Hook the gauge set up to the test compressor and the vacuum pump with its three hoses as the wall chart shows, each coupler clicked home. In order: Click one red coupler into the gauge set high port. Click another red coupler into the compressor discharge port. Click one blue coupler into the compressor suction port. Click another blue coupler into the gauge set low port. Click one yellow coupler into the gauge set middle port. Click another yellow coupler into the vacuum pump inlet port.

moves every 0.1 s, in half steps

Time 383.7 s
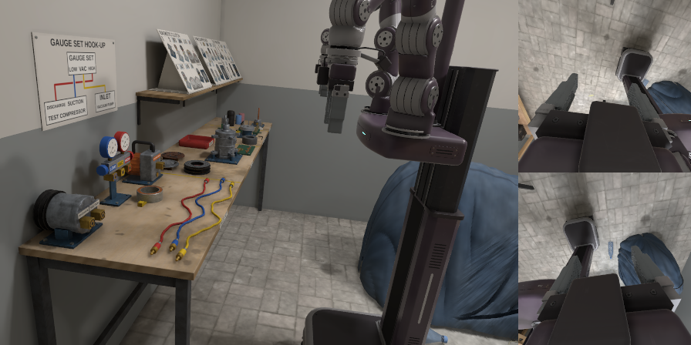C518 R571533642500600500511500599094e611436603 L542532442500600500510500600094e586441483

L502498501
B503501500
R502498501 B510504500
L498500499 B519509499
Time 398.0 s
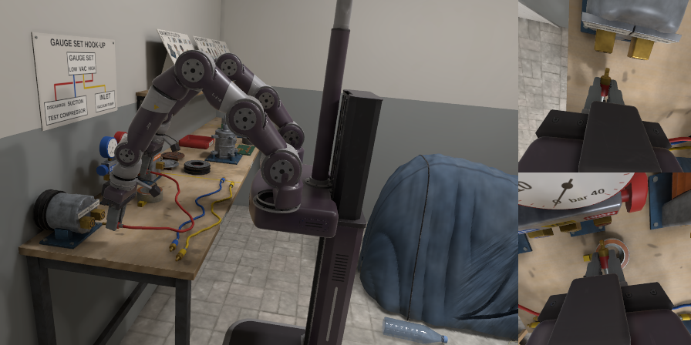C518 R403606558469595504513500599017e475510562 L407621475477597504512499599017e462509474

hold
hold
R502498501
hold
R497496505 L495496497498502500500
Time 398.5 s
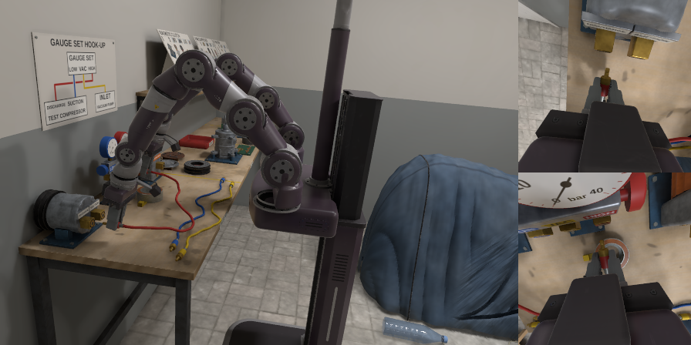C518 R403606558469595504513500599017e475509562 L407621475477597504513499599017e462509474

R486494512 L483494490
R479496516500500498500 L476496487
R478498512 L477498491
R482498509 L481498497
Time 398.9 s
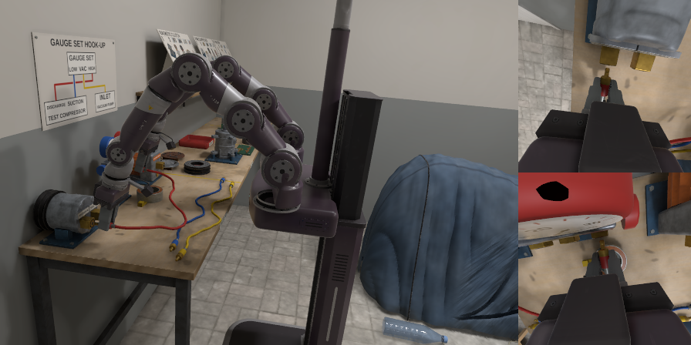C518 R398606561470595504513500599017e472512563 L402620473477597503513500599017e460511473

R485498506 L482496501
R484496504 L484496502
R483498504 L484498504
R483498504500500502500 L483498504
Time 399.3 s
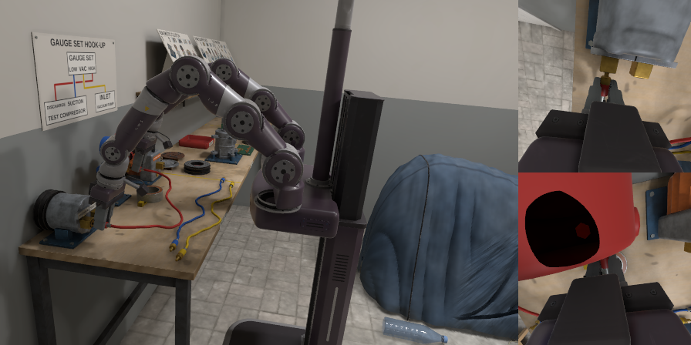C518 R395605561471595504513500599017e470514563 L399620473477597503513500599017e459513473

hold
hold
R488498503 L488498503
R483498504 L483498504
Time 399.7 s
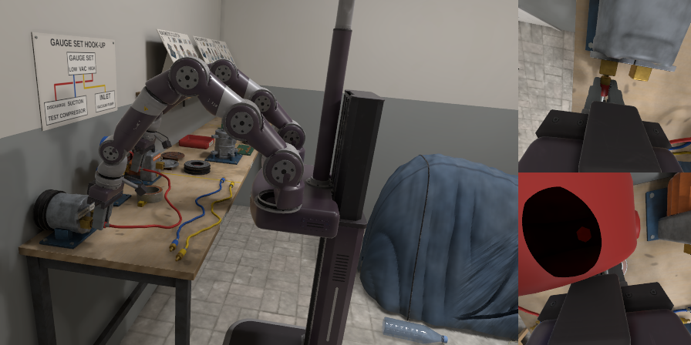C518 R395605561471596504513500599017e469515563 L398620473478597503513500599017e458514474

R477498506 L476498504
R473498507 L472498505
hold
R481498505
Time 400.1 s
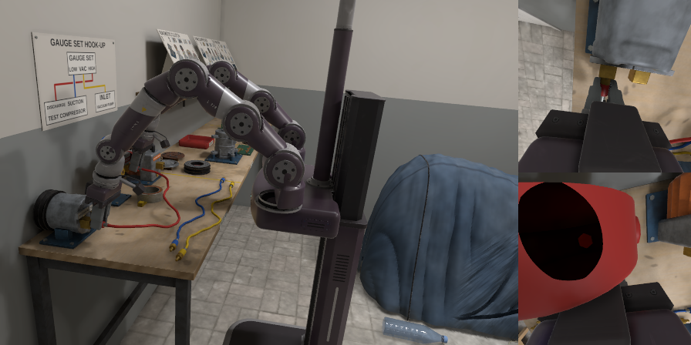C518 R394605561472596504513500599017e468517563 L397620473478598503513500599017e457515474

R486498503 L486498503
R493498504 L492498502
R499498502 L499498502
R502498501 L502498501
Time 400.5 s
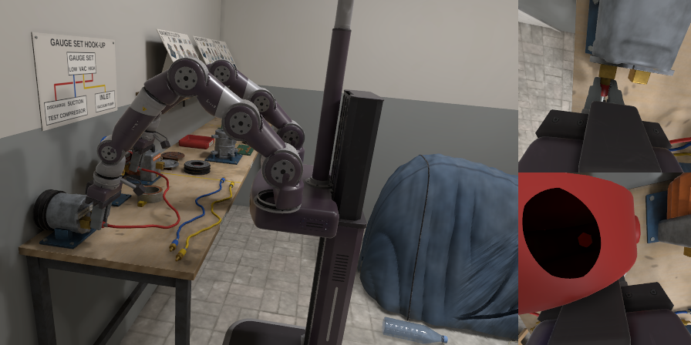C518 R394605561470595504513500599017e469515563 L397620473477597503513500599017e458514474

R504498501 L504498501
hold
hold
R505498503500500500514 L502498501500500500514
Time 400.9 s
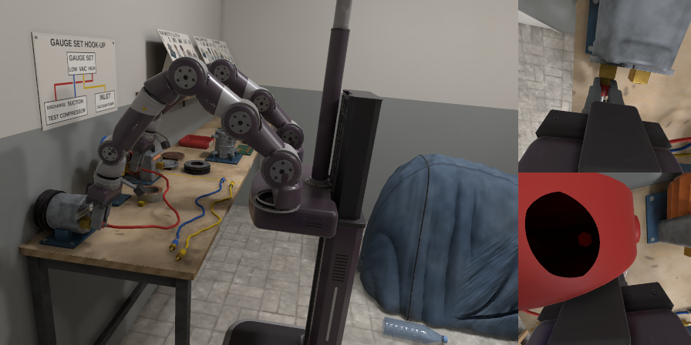C518 R394606561470595504513500599017e470515563 L397620473477597503513500599017e458513474

hold
hold
hold
R506488499 L508486500
